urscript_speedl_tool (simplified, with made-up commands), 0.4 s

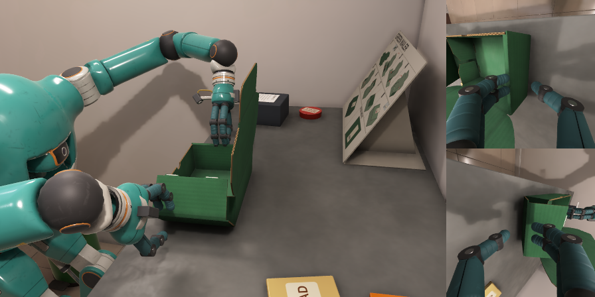R -135 390 514, 25 68 69, 7 -73 68, 35, tips 0 -27 146, 12 26 147, -12 25 147. L -26 397 845, -6 85 -53, 23 53 82, 35, tips 0 26 145, 12 -26 146, -12 -25 147. Base. Camera 1321, -3 44 90, 100 7 0

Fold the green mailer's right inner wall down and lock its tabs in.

right: speedl(in_tool([-0.003, 0.048, 0.034, 0.00, 0.00, 0.00]), a=5)
right: rq_move(184)
right: set_thumb([0.000, 0.000, 0.000])
right: set_index([0.000, 0.000, 0.000])
right: set_middle([0.000, 0.000, 0.000])
left: speedl(in_tool([-0.001, 0.000, -0.001, 0.00, 0.00, 0.00]), a=5)
left: rq_move(214)
left: set_thumb([0.000, 0.000, 0.000])
left: set_index([0.000, 0.000, 0.000])
left: set_middle([0.000, 0.000, 0.000])
set_base([0.000, 0.000, 0.000])
